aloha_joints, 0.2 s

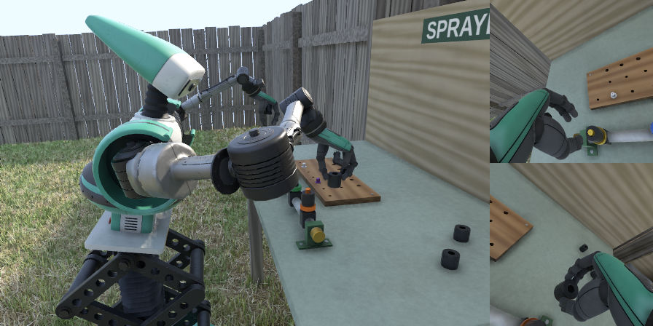R joints 115 44 -88 114 -112 85 -107, 530 -92 174, 0 0 -100, 100 -3 1, 28, tips 15 25 124, 24 68 125, 6 68 126, -10 42 56, -22 42 51. L joints 123 96 -86 113 75 -85 37, 459 476 213, 0 0 -100, -92 -38 0, 30, tips 15 -24 124, 24 -69 126, 6 -69 126, -10 -40 66, -22 -39 60. Torso joints 179. Base. Camera 217 -890 485, 9 95 -31, 99 -11 -5
[2.146, 1.684, -1.497, 1.970, 1.311, -1.480, 0.642, 0.31, 0.015, -0.024, 0.124, 0.024, -0.069, 0.126, 0.006, -0.069, 0.126, -0.010, -0.040, 0.066, -0.022, -0.039, 0.060, 2.012, 0.766, -1.532, 1.998, -1.955, 1.489, -1.871, 0.29, 0.015, 0.025, 0.124, 0.024, 0.068, 0.125, 0.006, 0.068, 0.126, -0.010, 0.042, 0.056, -0.022, 0.042, 0.051, 0.179, 0.000, 0.000, 0.000]

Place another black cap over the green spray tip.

[2.147, 1.685, -1.497, 1.970, 1.312, -1.480, 0.642, 0.31, 0.015, -0.025, 0.124, 0.024, -0.069, 0.126, 0.006, -0.069, 0.126, -0.010, -0.040, 0.066, -0.021, -0.039, 0.060, 2.045, 0.641, -1.498, 1.993, -1.919, 1.555, -1.794, 0.13, 0.016, 0.036, 0.122, 0.023, 0.063, 0.125, 0.006, 0.063, 0.124, -0.010, 0.042, 0.056, -0.022, 0.042, 0.051, 0.179, 0.000, 0.000, 0.000]
